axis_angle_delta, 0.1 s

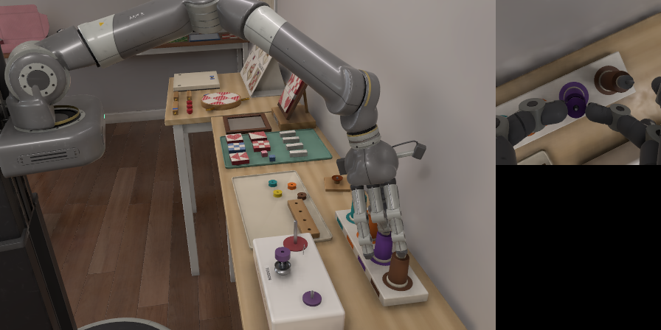R 700 -365 968, 24 -23 -94, -60 -80 4, 19, tips 0 -24 158, 30 96 176, 0 18 160, -30 94 176. Base. Camera 240 -997 1485, 23 86 -46, 96 -28 -4

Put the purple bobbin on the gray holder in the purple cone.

position: -0.2 0.7 2.0; gripper: 3.4; thumb: 0.0 -0.7 0.0; index: 0.0 1.4 -0.8; middle: 0.0 0.9 0.0; ring: 0.0 1.6 -0.9
base: 0.0 0.0 0.0
